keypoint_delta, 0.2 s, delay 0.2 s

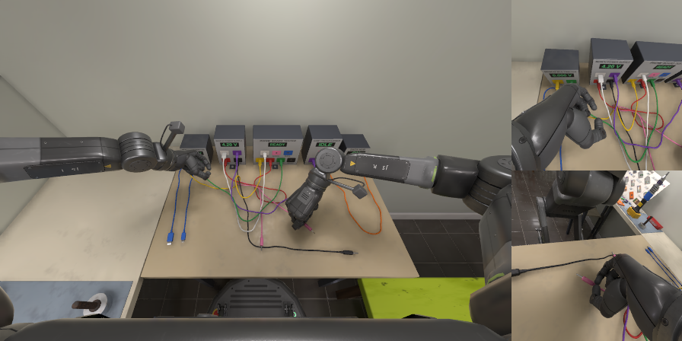R 147 559 224, 9 99 -10, -77 0 -64, 0, tips 18 38 107, 19 53 109, 7 45 63, -10 43 56, -22 42 51. L -146 472 357, 66 74 -16, 16 -34 -92, 8, tips 18 -30 107, 18 -64 108, 7 -43 74, -10 -40 66, -21 -39 59. Base. Head 0 50. Camera 1385, 0 79 61, 100 0 0

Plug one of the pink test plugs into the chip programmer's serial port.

R553497526506500518514501510t501510494i502490493m500500500r500500500l500500500 L500500500499500500500500500t500501500i499499500m500500499r500500500l500500500 B500500500
